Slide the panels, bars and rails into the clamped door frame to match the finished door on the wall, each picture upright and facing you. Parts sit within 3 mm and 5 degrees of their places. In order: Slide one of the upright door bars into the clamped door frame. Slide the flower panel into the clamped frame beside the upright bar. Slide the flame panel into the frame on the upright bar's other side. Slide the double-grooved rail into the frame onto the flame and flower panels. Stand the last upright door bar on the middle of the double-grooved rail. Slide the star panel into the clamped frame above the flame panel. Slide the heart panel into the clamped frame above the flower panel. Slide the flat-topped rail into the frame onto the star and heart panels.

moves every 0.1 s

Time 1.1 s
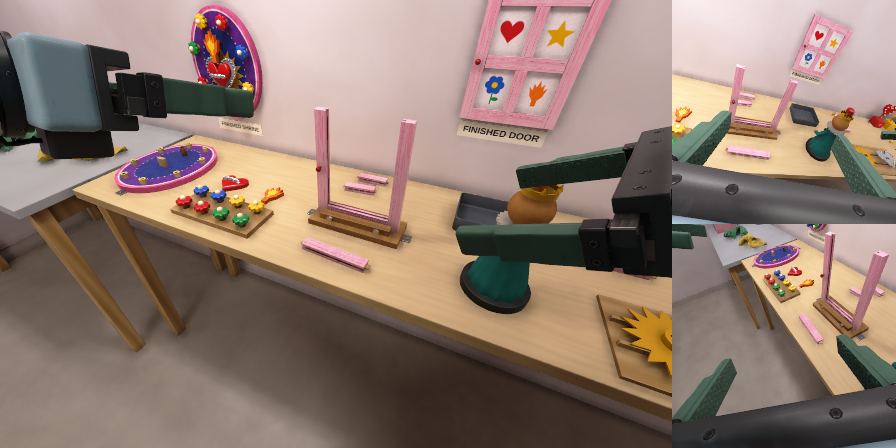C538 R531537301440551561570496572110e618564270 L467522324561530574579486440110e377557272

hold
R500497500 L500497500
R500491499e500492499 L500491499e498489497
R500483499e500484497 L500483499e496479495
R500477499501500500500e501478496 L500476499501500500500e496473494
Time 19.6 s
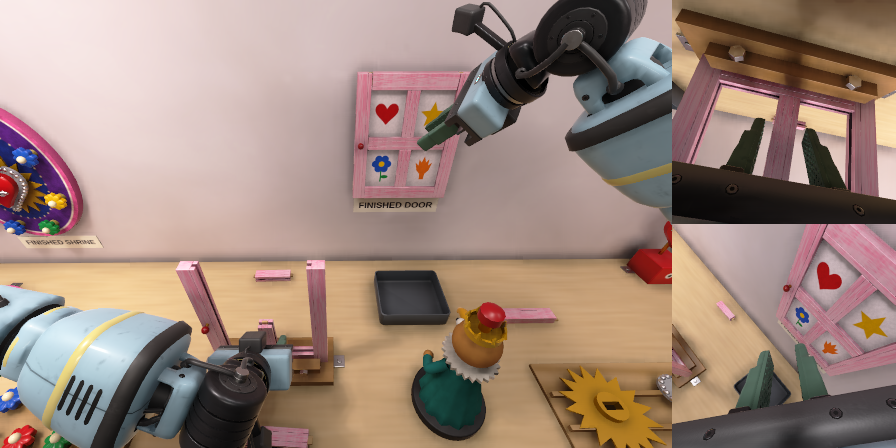C538 R532546362459571557548464580025e600556290 L466625324497565576400498498042e397560290

hold
hold
hold
L501492491
L501483482499501500500
L500476481497502503500
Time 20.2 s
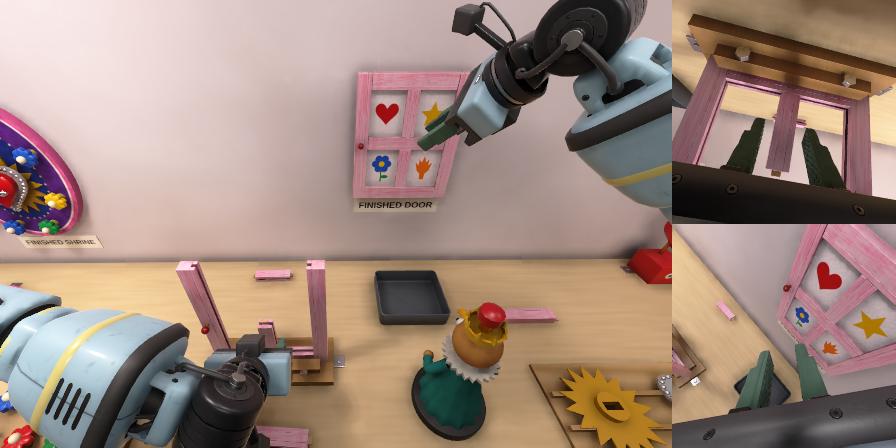C538 R532546362458571557548464580025e600556290 L467622320498565576400498498042e396559290

L499470483495504506483e499475502
L498460489492508510500e496460500
L496452495491512513500e491452494
L494448500491516514500e485449487
L493446503492519513500e482452480
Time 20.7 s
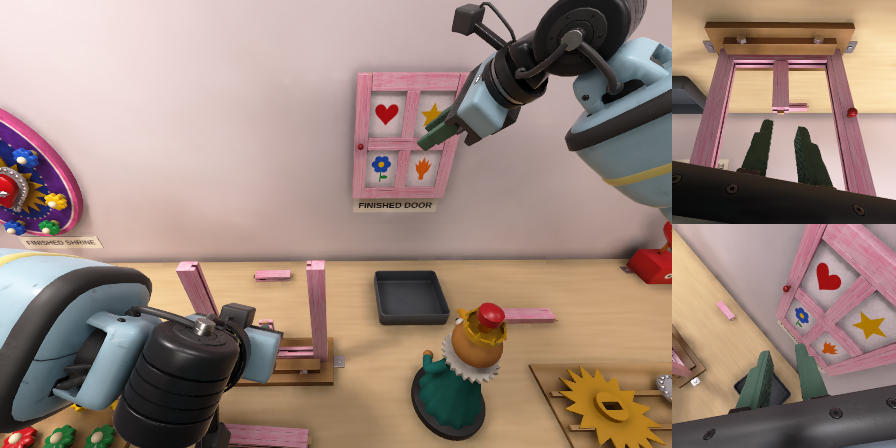C538 R532546362458571557548464580025e600556290 L465599315497575566404481518025e392538288

Re500500500 L492445505496520511500e475460474
L490444507499520508500
L489449507502519506500
L489452509504516504500
L490461508504511502500
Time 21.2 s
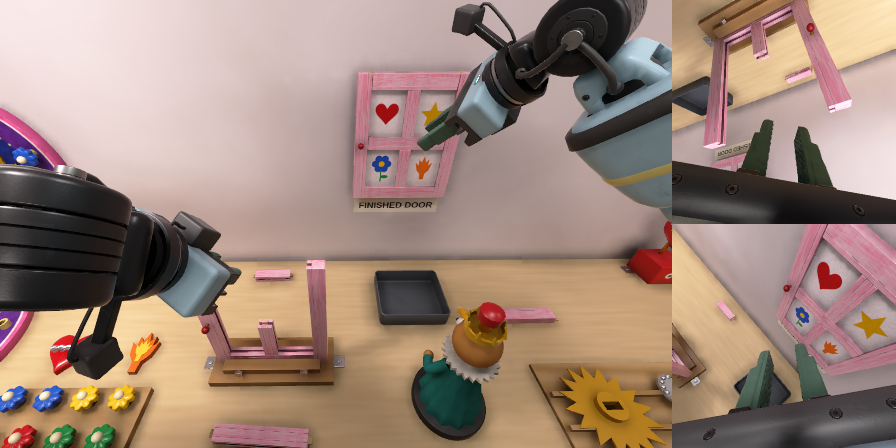C538 R532546362458571557548464580025e600556290 L460569319510576564420468550025e378523272

L493471505503507501500e487493483
L497485503e495495492
L499496501501501500500e498498497
L500500501
hold
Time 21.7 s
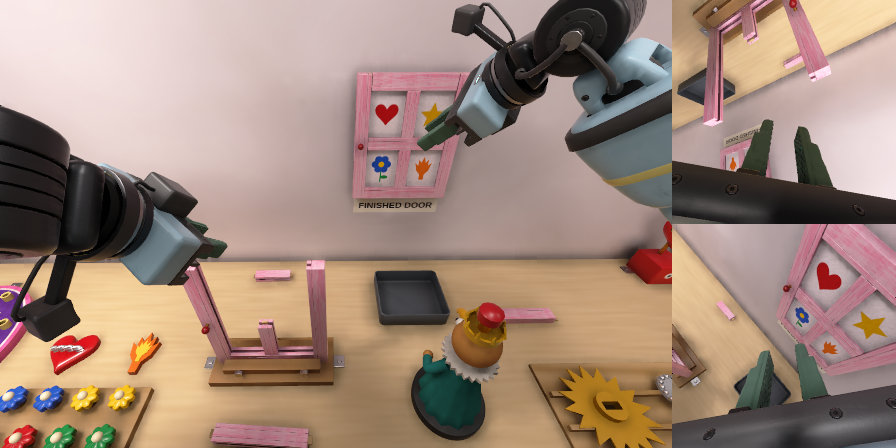C538 R532546362458571557548464580025e600556290 L458562320514574566423466555025e375521268

hold
L502499501501501500500
L505497504503503500500
L510493509505506500500e504497502
L516488514509509501500e507493503
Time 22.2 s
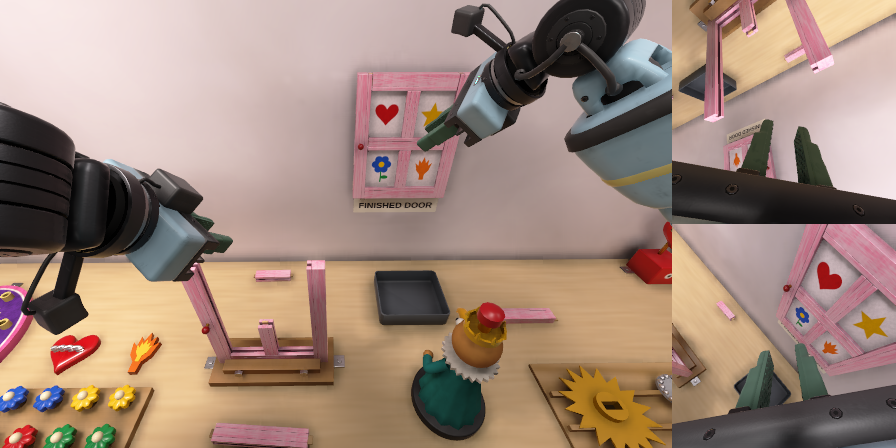C538 R532546362459571557548464580025e600556290 L461560322517571568426464557025e375521268

L522483517513512501500e509492504
L528479518515515502500e508492505
L532475519518519504500e510490505
L537472518522522506500e512488505
L541470515525524508500e512487505
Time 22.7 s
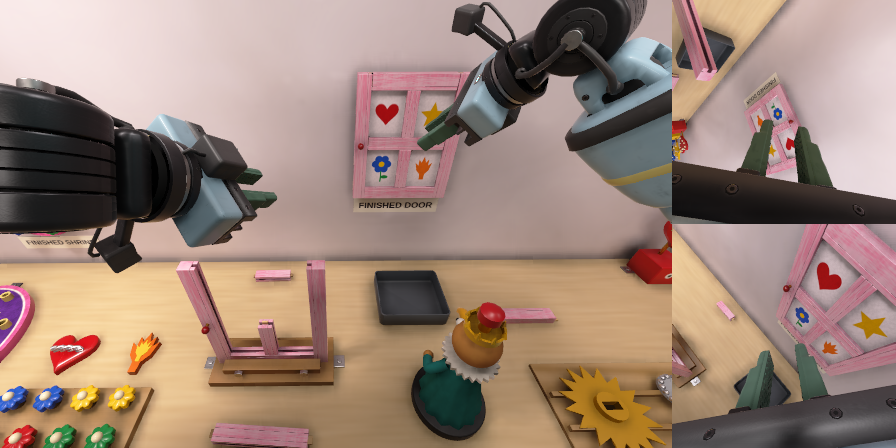C538 R532546362459571557548464580025e600556290 L476548332536550579448441562025e381515271

L544470510527527510500e515487505
L546470504529529513500e514486504
L547473497530530516500e517486505
L547479490532531518500e518485504
L544487484533532520500e519485503
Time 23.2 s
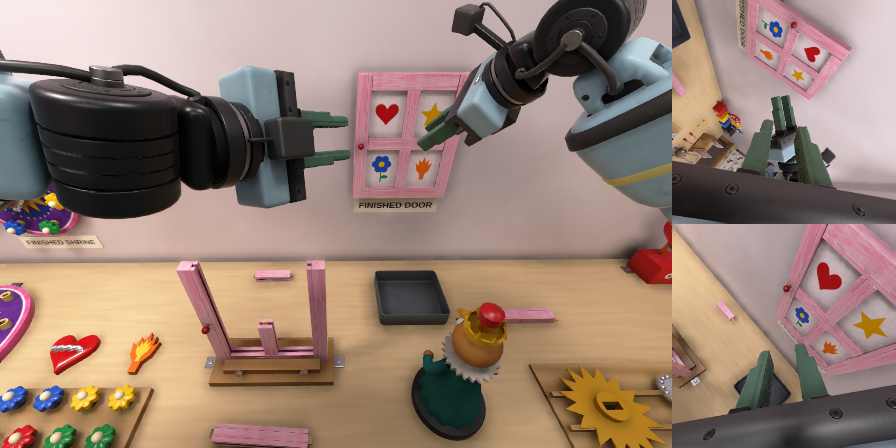C538 R532546362459571557548464580025e600556290 L502533333569522569498406533025e391507274

L540497479533532523500e519485502
L534505477533531525500e520485501
L527514477531531526500
L519522478529530527500
L511527481528528527500
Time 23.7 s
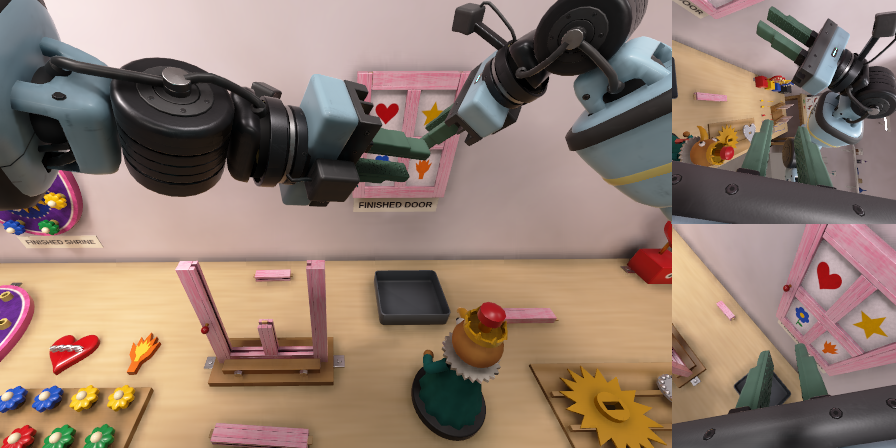C538 R532546362459571557548464580025e600556290 L519537322589530535543418462025e401498274

L503530485526526527500
L496531489523524526500
L491530493519521525500e515490498
L488527497516518523500e513492498
L486522501514515520500e512492497
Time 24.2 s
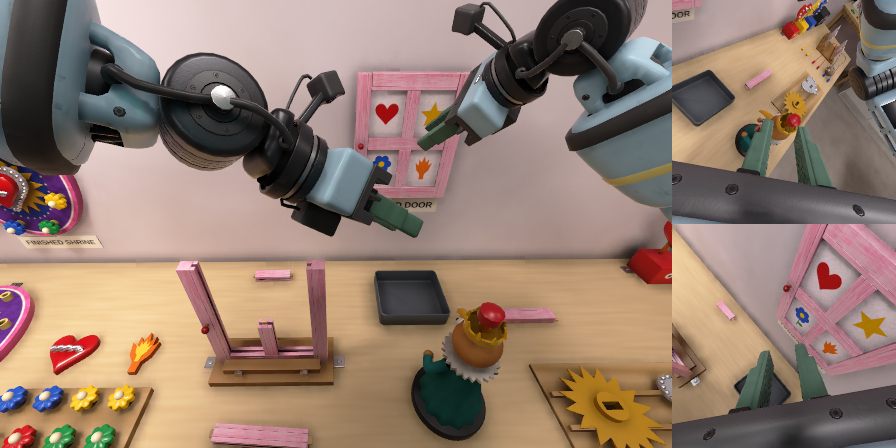C538 R532546362459571557548464580025e600556290 L517553316577561517545467417025e410492273

L486518501511513516500e510493497
L489513502508509512500e508495498
L492508502505506509500
L496504501
hold
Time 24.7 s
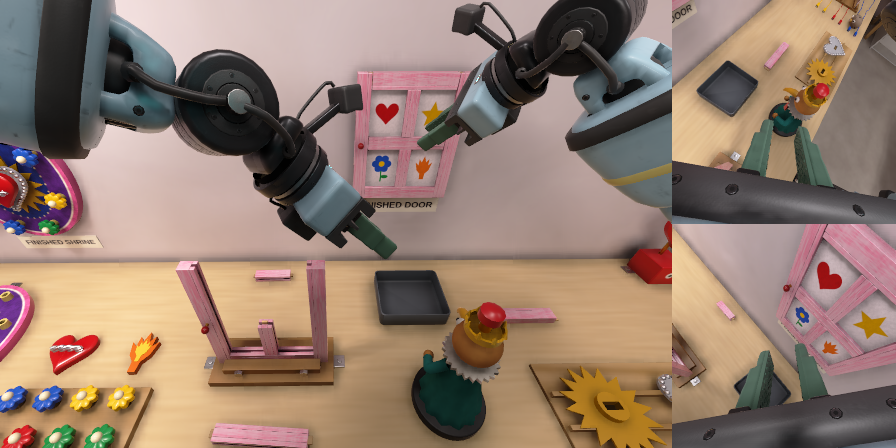C538 R532546362459571557548464580025e600556290 L512559317566574515536487408025e414490272

L500500500500500500500
L500500500
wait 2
B500499500
B501497499
B501496499
B501494499
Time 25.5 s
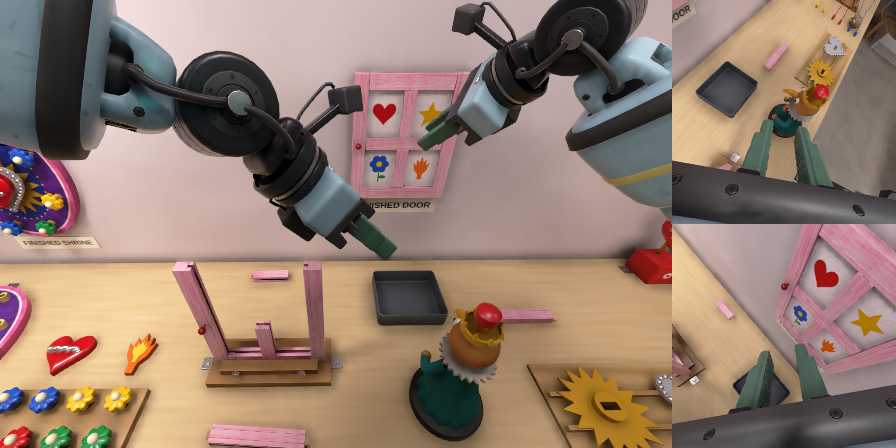C538 R532546362459571557548464580025e599556290 L512559317566574515536487408025e413490272

B502492499
B502491498
B502490498
B503488498
B503487497
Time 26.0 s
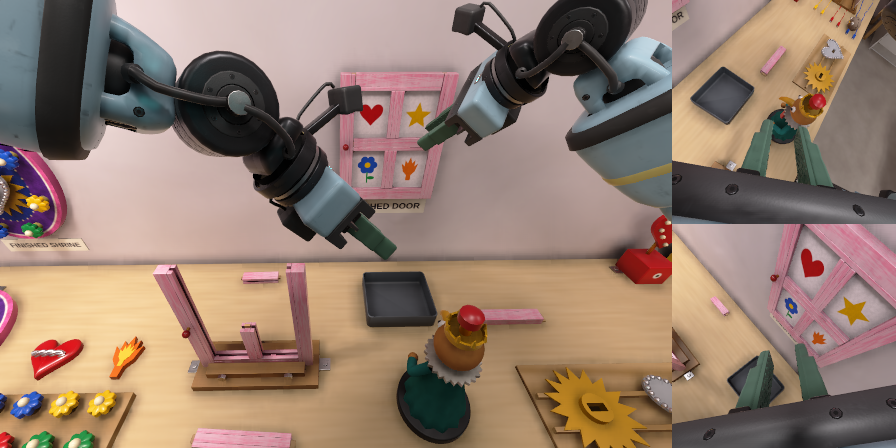C538 R532546362459571557548464580025e599556290 L512559317566574515536487408025e413490272

B503485497
B503483497
B504482496
B505481496
B505480496
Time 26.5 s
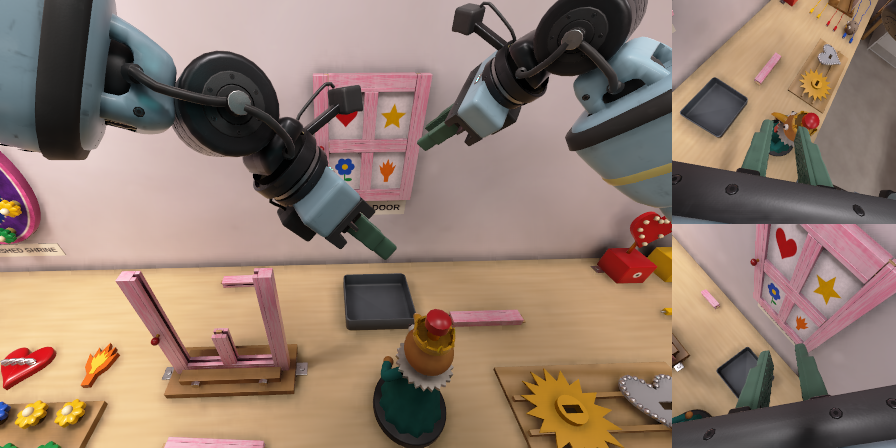C538 R532546362459571557548464580025e599556290 L512559317566574515536487408025e413490271

B505478496
B505477495
B505476495
B505474495
B506473495
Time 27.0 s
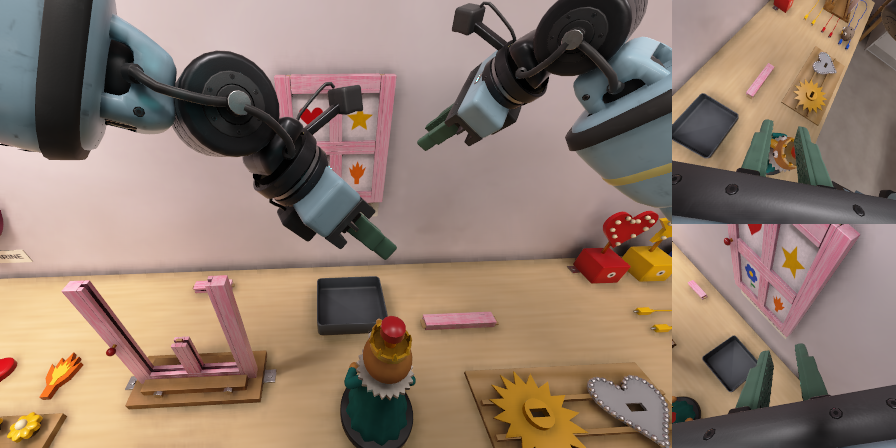C538 R532546362459571557548464580025e598556290 L512559317566574515536487408025e412490271

B506472494
B506471494
B507470494
B507469494
B507467493
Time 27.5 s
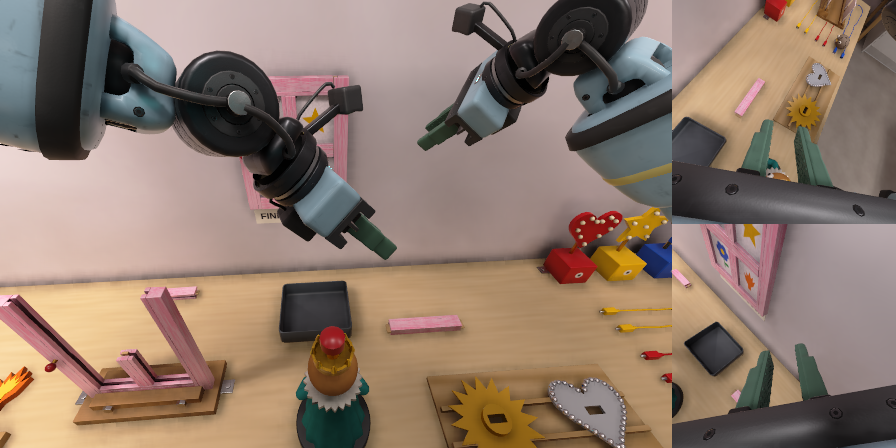C538 R532546362459571557548464580025e598556290 L512559317566574515536487408025e412490271

B507467493
B508466493
B508465493
B508464493
B508464493
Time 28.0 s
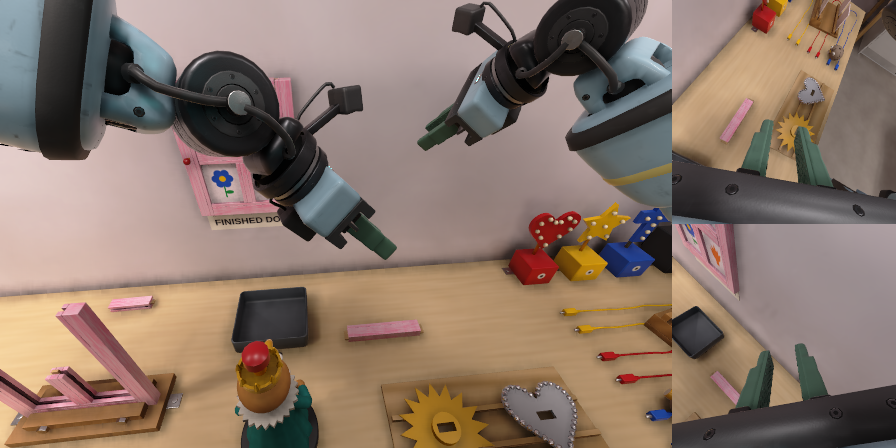C538 R532546362459571557548464580025e597556290 L512559317566574515536487408025e412490271

B508463493
B508462493
B508462492
B508461492
B508461492
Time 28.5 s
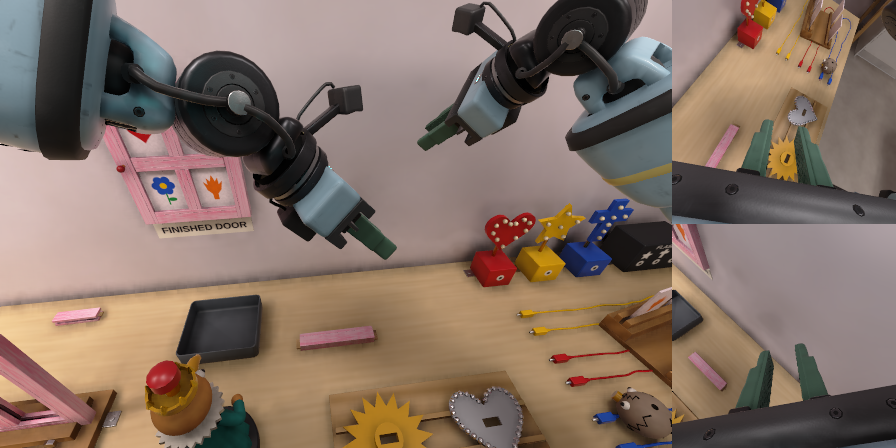C538 R532546362459571557548464580025e597556290 L512559317566574515536487408025e411490271

B509460492
B509460492
B509460492
B509459492
B509459492
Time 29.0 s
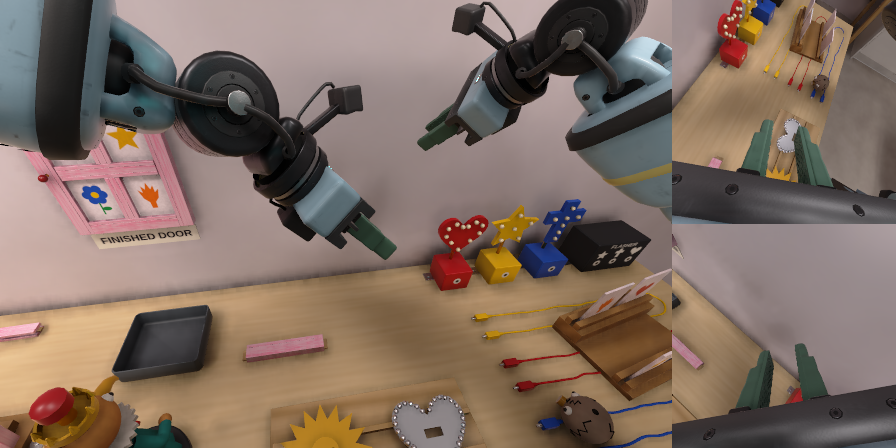C538 R532546362459571557548464580025e597556290 L512559317566574515536487408025e411490271

B508459492
B508459492
B509459492
B509459491
B509460491
